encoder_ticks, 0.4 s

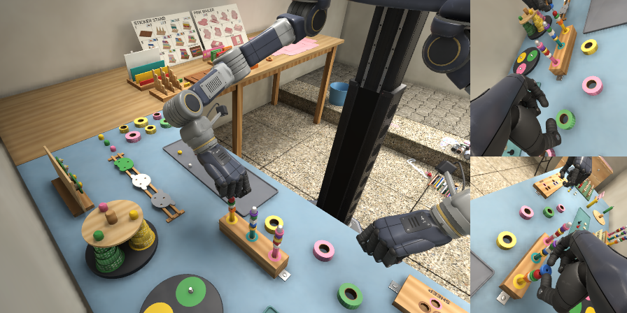R joints 6 71 -62 35 95 -81 -81, 589 -3 949, 0 3 -100, -20 98 3, 6, tips 18 31 107, 19 60 109, 7 44 66, -9 41 59, -21 40 54. L joints 80 63 -84 90 89 -67 -45, 471 320 942, 1 -2 -100, -66 75 -2, 11, tips 18 -29 106, 17 -65 108, 7 -44 74, -10 -40 66, -22 -39 60. Torso joints 631. Base. Camera 907 356 1444, -53 -58 -62, -74 67 0
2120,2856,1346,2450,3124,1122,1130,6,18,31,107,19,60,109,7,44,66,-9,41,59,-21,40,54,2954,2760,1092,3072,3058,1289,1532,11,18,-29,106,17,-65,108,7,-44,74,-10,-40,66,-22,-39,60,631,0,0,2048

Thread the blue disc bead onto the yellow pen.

2116,2846,1346,2443,3120,1131,1120,0,18,33,105,19,55,107,7,44,66,-10,41,59,-21,41,54,2954,2760,1092,3072,3058,1289,1532,11,18,-29,106,18,-65,108,7,-44,74,-10,-40,66,-21,-39,60,631,0,0,2048
